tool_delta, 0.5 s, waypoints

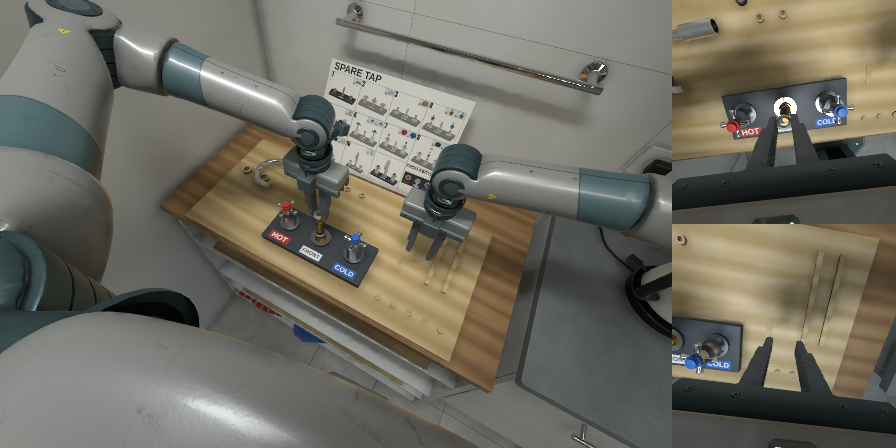R 195 624 341, 0 100 0, 87 0 -50, 37. L -41 595 427, 0 100 0, 87 0 -50, 22. Base. Head 24 56. Camera 739, 0 83 55, 100 0 0

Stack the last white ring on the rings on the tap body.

R500500500 L496503511500500500487 B500500500
